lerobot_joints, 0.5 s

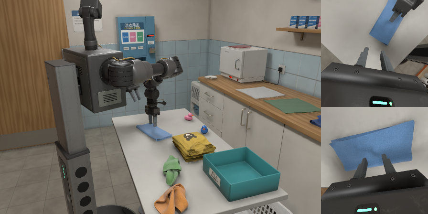R joints 88 -11 -121 87 -60 -1 11, 432 40 865, 0 0 -100, -4 -100 0, 43. L joints 95 60 -114 122 -44 -1 74, 448 256 980, 13 -47 -87, -97 -26 -1, 35. Torso joints 814. Base. Camera -433 -1229 1533, 56 76 -34, 80 -60 -2
{"right_j1.pos": 87.6, "right_j2.pos": -11.0, "right_j3.pos": -120.6, "right_j4.pos": 87.4, "right_j5.pos": -59.8, "right_j6.pos": -1.1, "right_j7.pos": 11.0, "right_grip.pos": 39, "left_j1.pos": 95.1, "left_j2.pos": 59.7, "left_j3.pos": -114.1, "left_j4.pos": 122.5, "left_j5.pos": -43.6, "left_j6.pos": -1.0, "left_j7.pos": 73.7, "left_grip.pos": 32, "t1.pos": 814.4, "forward.pos": 0.0, "left.pos": 0.0, "turn_left.pos": 0.0}

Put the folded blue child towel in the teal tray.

{"right_j1.pos": 80.7, "right_j2.pos": -11.3, "right_j3.pos": -120.3, "right_j4.pos": 80.4, "right_j5.pos": -60.7, "right_j6.pos": -4.6, "right_j7.pos": 5.3, "right_grip.pos": 39, "left_j1.pos": 94.7, "left_j2.pos": 59.6, "left_j3.pos": -114.2, "left_j4.pos": 122.3, "left_j5.pos": -43.3, "left_j6.pos": -1.2, "left_j7.pos": 73.4, "left_grip.pos": 32, "t1.pos": 816.7, "forward.pos": 0.0, "left.pos": 0.0, "turn_left.pos": 0.0}
